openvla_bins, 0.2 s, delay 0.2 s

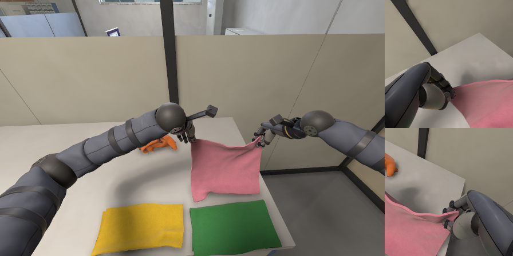R 257 65 610, -28 75 60, -7 -64 76, 0, tips 16 45 122, 27 54 126, 4 54 124, -12 49 122, -28 51 109. L 2 45 581, 25 72 64, 9 64 -76, 0, tips 19 -47 122, 16 -57 125, 4 -53 123, -12 -50 122, -28 -53 110. Base. Head 0 38. Camera 1436, 0 -79 -62

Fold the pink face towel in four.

128 129 142 128 128 128 0 128 128 128 128 128 128 128 128 128 128 128 128 128 128 128 127 130 143 128 128 128 0 128 128 128 128 128 128 128 128 128 128 128 128 128 128 128 128 128 128 128 128
